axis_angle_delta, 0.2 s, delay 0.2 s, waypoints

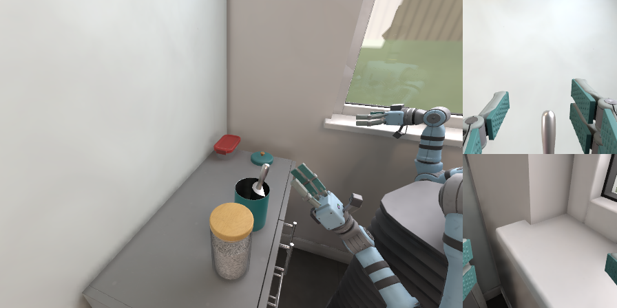R 527 -171 227, 93 20 -30, 21 -98 0, 120. L 308 362 208, 59 50 63, 68 -73 -7, 62. Camera -19 711 542, 78 -36 -51, -41 -91 1

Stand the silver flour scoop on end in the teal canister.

done
